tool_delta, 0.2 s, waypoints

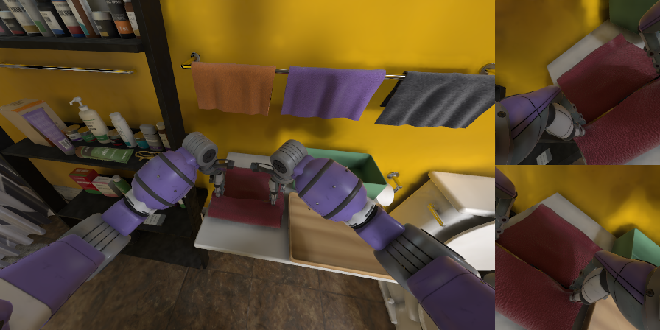R 91 490 326, -5 93 -37, 15 37 92, 0, tips 15 36 126, 23 49 125, 7 53 126, -10 43 56. L -104 490 357, -6 93 -37, -15 -37 -92, 0, tips 14 -38 125, 24 -50 126, 6 -51 126, -10 -43 56. Base. Head 9 45. Camera 533, 0 70 71, 100 0 0

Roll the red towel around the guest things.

R500504499t502522493i498494498m499491496r500500500 L500496499500500500500t502483494i498508497m499509495r500500500 B500500500 E501500
